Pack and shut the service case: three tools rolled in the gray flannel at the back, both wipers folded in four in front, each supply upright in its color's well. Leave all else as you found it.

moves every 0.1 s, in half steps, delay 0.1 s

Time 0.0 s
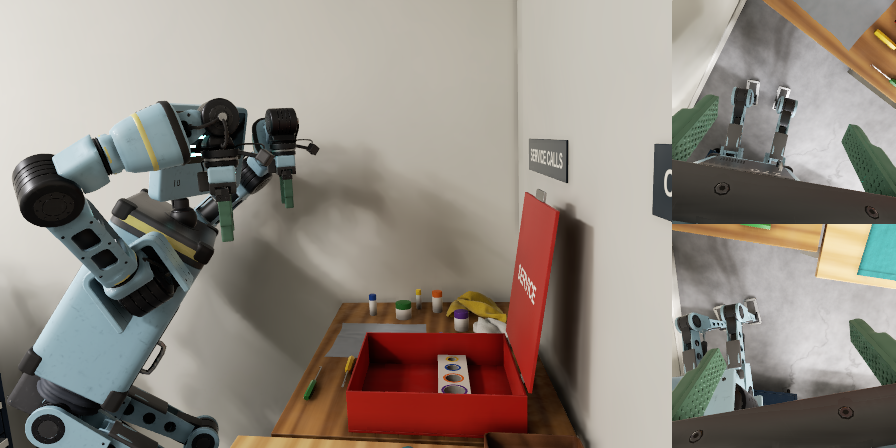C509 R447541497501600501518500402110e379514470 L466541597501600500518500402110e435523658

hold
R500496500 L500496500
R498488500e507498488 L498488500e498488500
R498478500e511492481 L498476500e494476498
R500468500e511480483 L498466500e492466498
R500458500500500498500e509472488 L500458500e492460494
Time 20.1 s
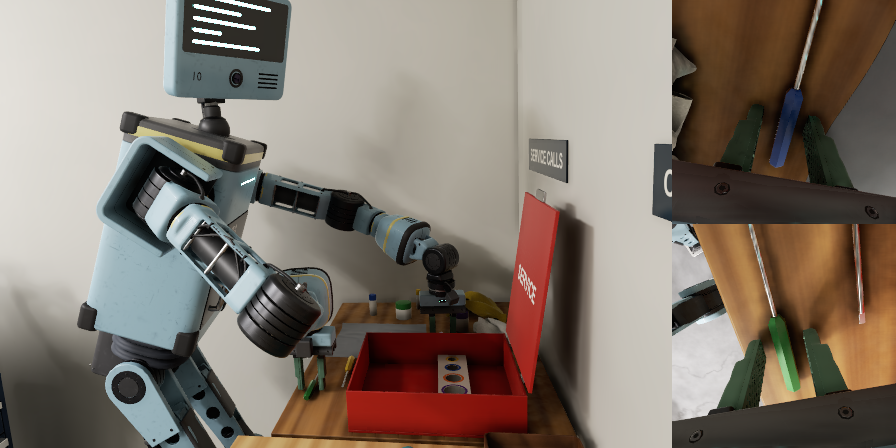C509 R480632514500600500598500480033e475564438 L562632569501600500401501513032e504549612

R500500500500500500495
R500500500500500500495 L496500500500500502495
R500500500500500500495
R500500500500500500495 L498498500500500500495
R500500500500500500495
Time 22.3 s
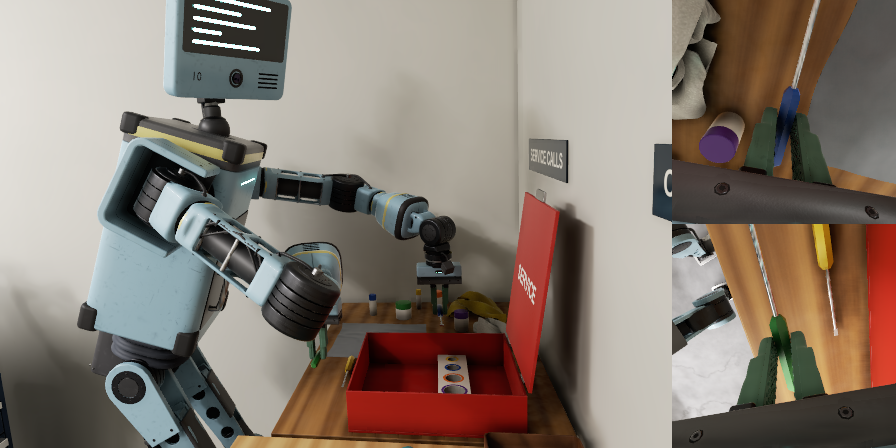C509 R485618524500600500598500480014e484561447 L562614579500600500401500516014e506538627

R537496588 L505480554500502500500
R535496590 L503482554
R537494588 L503480554500502500500
R537494586 L503480552
R542498582 L503482548500502500500
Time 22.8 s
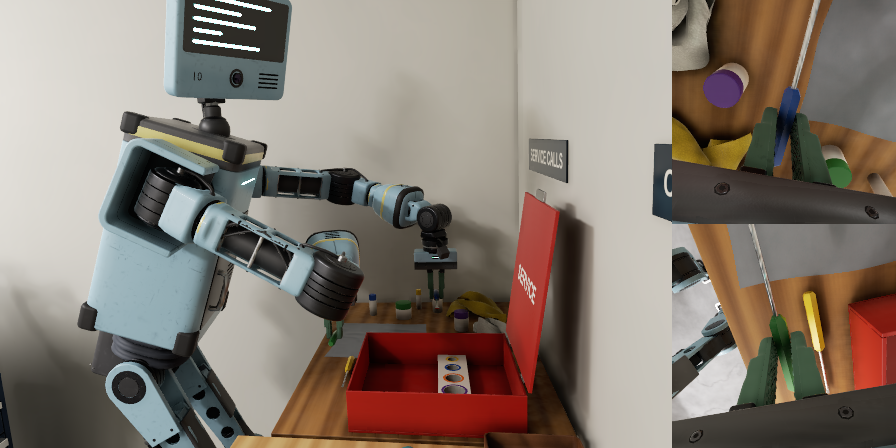C509 R495616547500600499598500480014e494562471 L563608593500600500402500518014e504534639

R550502573 L502484540
R565508556 L501490526
R578512540 L501496512
R586516531 L500500502
R589520527 L500500500
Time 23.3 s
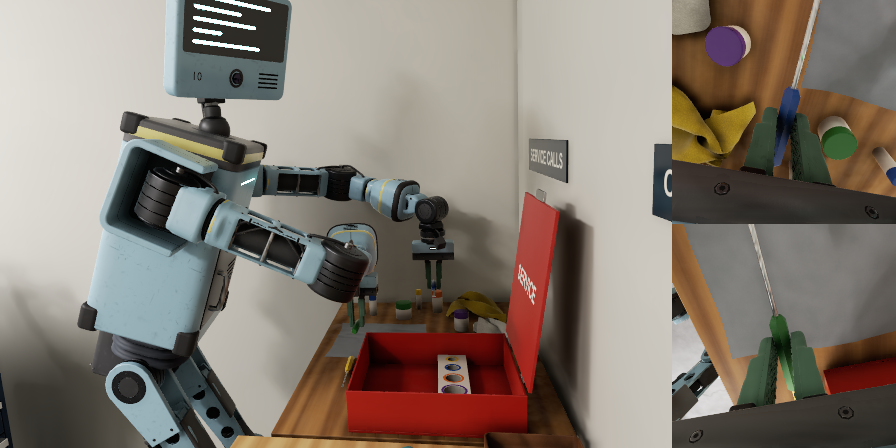C509 R510617565499600500598501480014e498560489 L563605602500600500402500518014e502533646

R581522523e505484546
R569526518
R545530511
R520534505
R506536502
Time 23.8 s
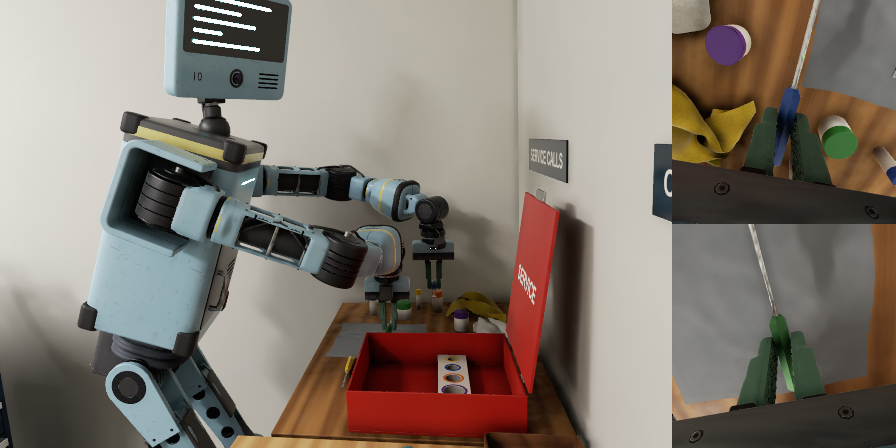C509 R529624570499600500598501480014e498558501 L563605602500600500402500518014e502533646

R502534500
R500526500
R500516500
R500508500
hold
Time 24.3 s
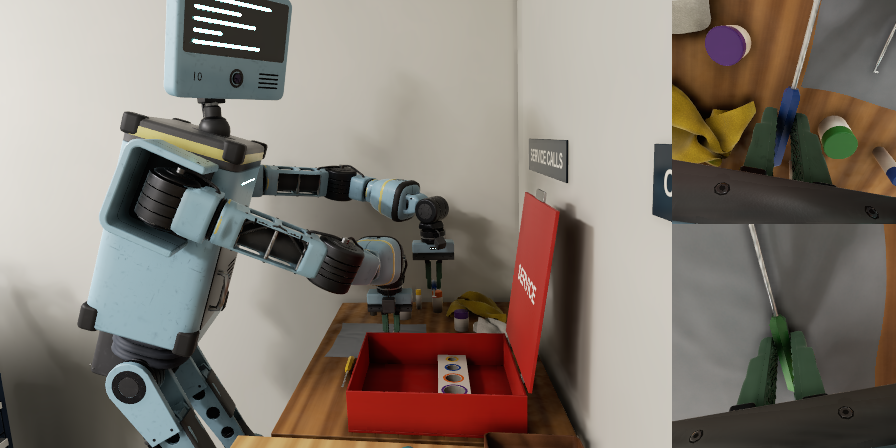C509 R530631570500600500598500480014e496561503 L563605602500600500402500518014e502533646

hold
hold
R500500500500500500510
hold
R500500500500500500509
hold
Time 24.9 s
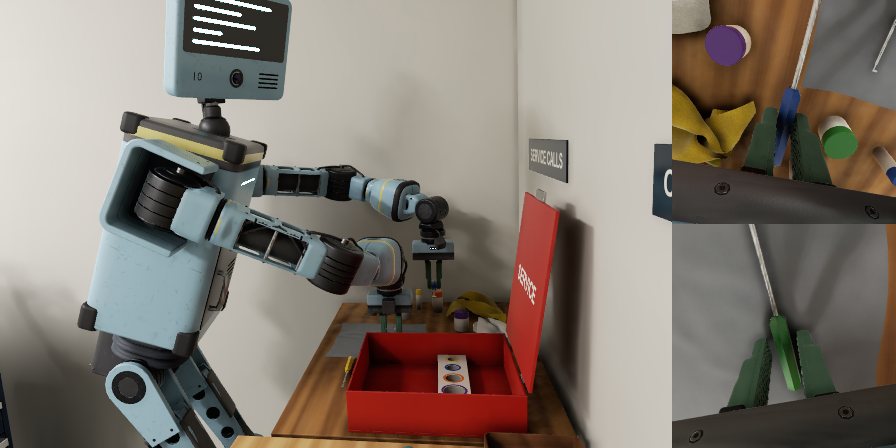C509 R529632570500600500598500480024e496561503 L563605602500600500402500518014e502533646

hold
hold
R500490498
R500476498
R500456496
R498440492
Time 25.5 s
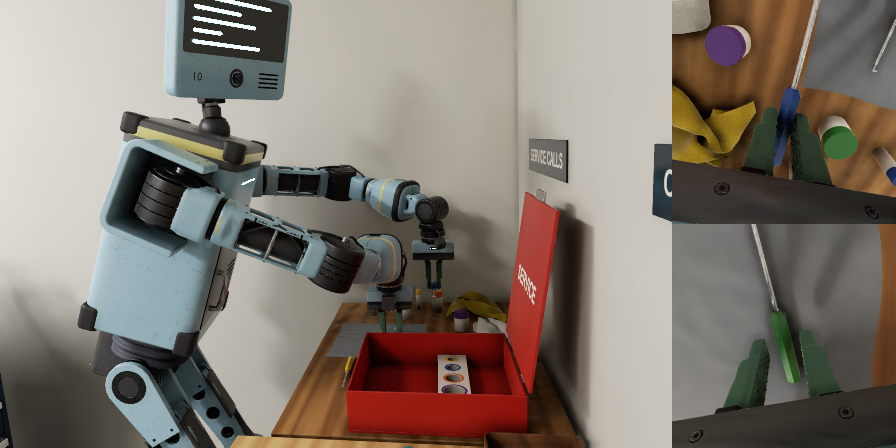C509 R529628570500600500598500480028e496560502 L563605602500600500402500518014e502533646

R497434484 L494500498
R496434472 L488504495e500494504
R495440452e517472443 L480506491
R494444434 L473508486
R490448423 L467510484
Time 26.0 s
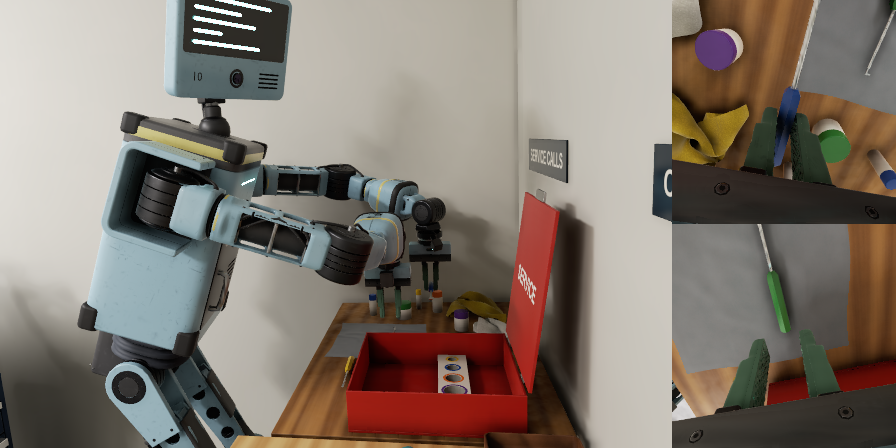C509 R529611562500600500598500480028e501554492 L560606601500600500402500518014e501532647

R490448421 L463512482
R491456417 L457516480
R491466413 L453520475500502502500
R491480409 L448524469
R491488407 L444530465e498508502
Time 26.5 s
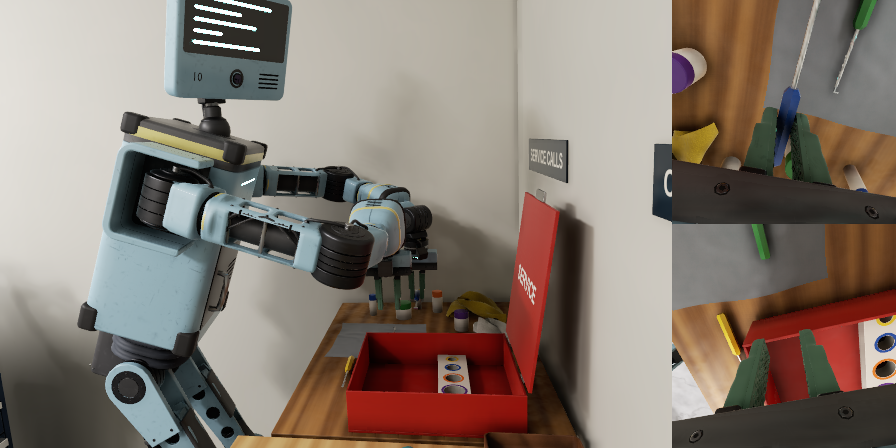C509 R526599540500600501598500480028e500549470 L549610595500600500402500519014e500534650

R491494411 L444534467e498508498
R490496421 L448534469
R495498444498500500500 L463536478
R498500468 L477540489
R499500488 L492538496
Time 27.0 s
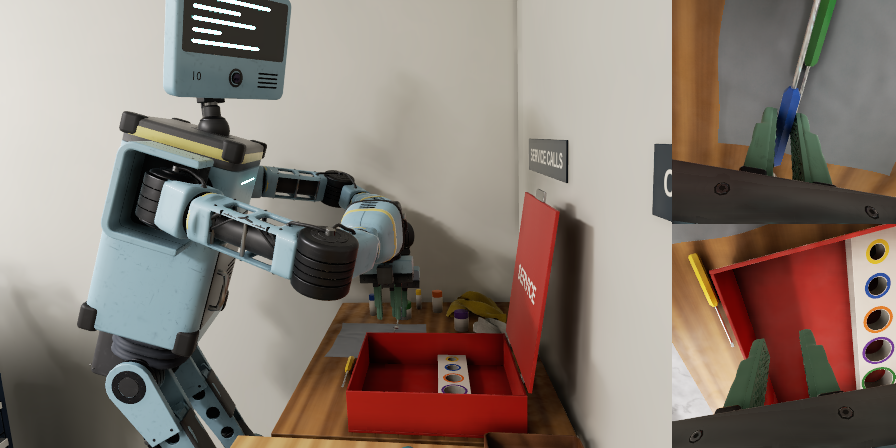C509 R524598520500600500598500480028e493548451 L536620587500600500402500519014e499537649

R500500496 L498538500
L500530500
L500520500
hold
hold
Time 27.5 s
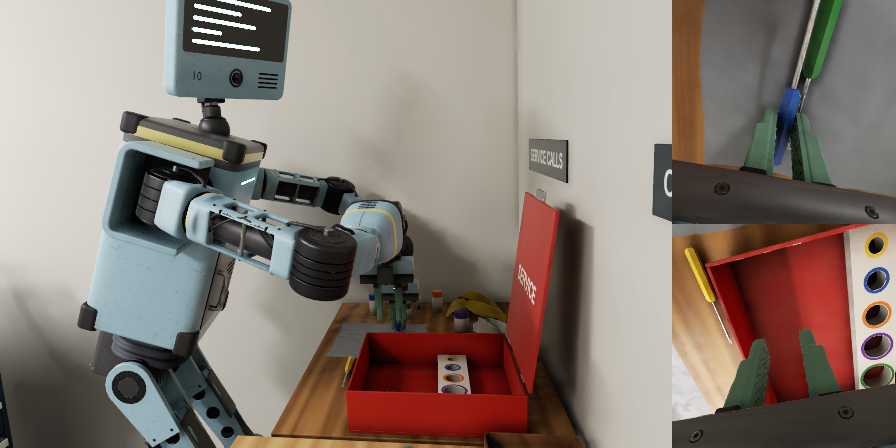C509 R524598519500600500598500480028e492547449 L536628587500600500402499519014e499542647

hold
L500504500
L500508500
L500508500
hold
hold
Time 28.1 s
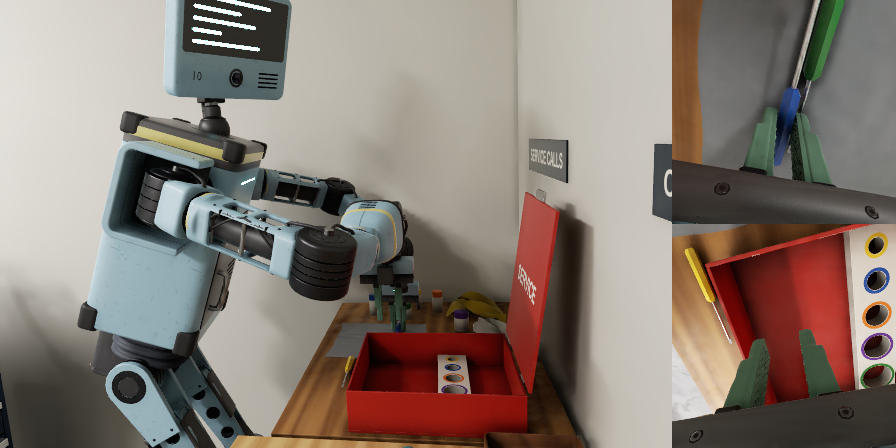C509 R524598519500600500598500480028e492547449 L536629587500600500402500519014e499543647

hold
L500500500500500500510
hold
L500500500500500500512
hold
hold
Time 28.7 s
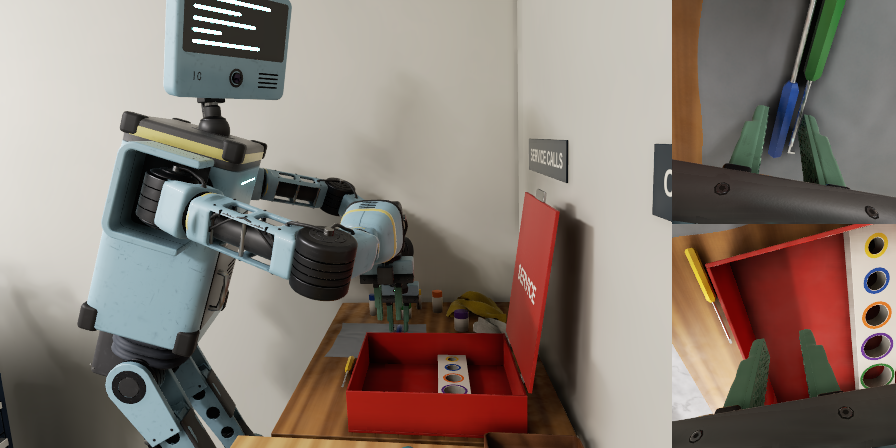C509 R524598519500600500598500480028e492547449 L536629587500600500402500519028e499543647

hold
hold
Le490528507
Le481548511
Le477554511
Le478550505
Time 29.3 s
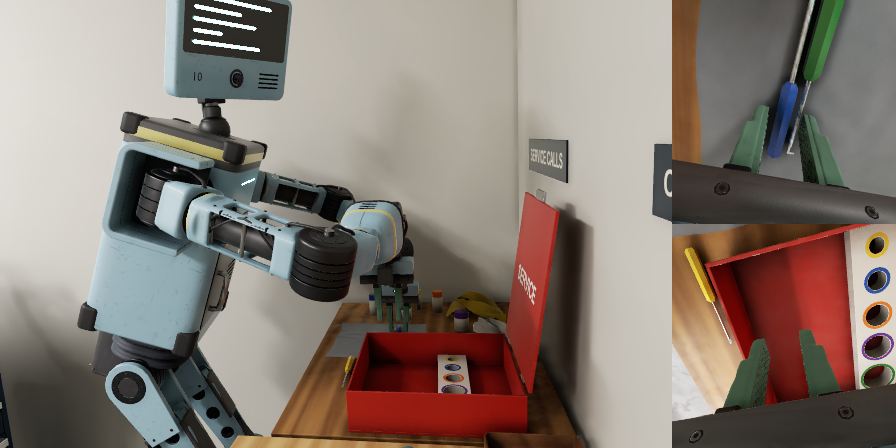C509 R524598519500600500598500480028e492548449 L536629587499600500402499519028e497548648

Le476550501
Le476548499
Le476550495
Le474550493
L500500498500500498500e475548489
